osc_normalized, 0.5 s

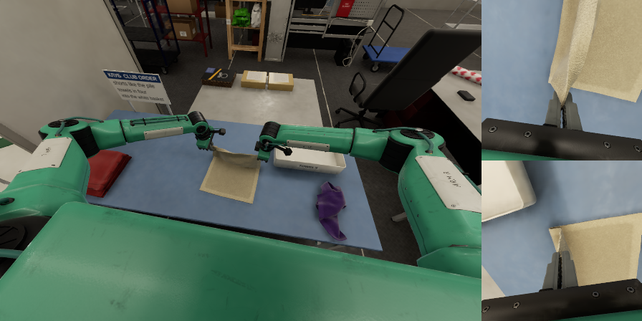R 600 -8 175, 19 7 -98, -98 11 -18, 3. L 629 258 158, 19 -9 -98, -98 7 -19, 4. Base. Head 10 55. Camera 128 14 811, 56 10 -82, 17 -98 0

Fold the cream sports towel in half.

[-0.293, 0.022, -0.234, -0.020, -0.116, -0.014, 1.00, -0.255, 0.025, -0.192, -0.011, -0.116, 0.015, 1.00, 0.000, 0.000, 0.000, 0.000, 0.000]
